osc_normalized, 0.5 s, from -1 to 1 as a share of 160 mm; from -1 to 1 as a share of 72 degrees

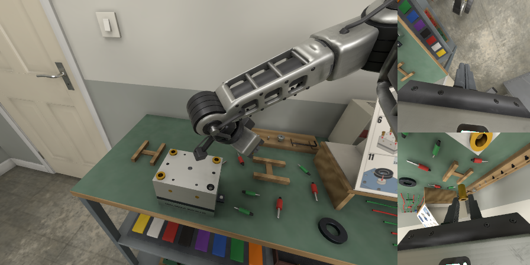R 381 -279 158, 16 -71 -69, 98 21 1, 22. L 335 260 224, 0 0 -100, -19 98 0, 0. Base. Head -21 36. Camera 122 -31 444, 75 -28 -59, -35 -94 0

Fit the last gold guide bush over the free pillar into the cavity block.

[-0.255, 0.682, 0.062, 0.003, 0.003, 0.131, 0.79, 0.000, 0.000, 0.000, 0.000, 0.000, 0.000, 0.91, 0.000, 0.000, 0.000, 0.000, 0.000]
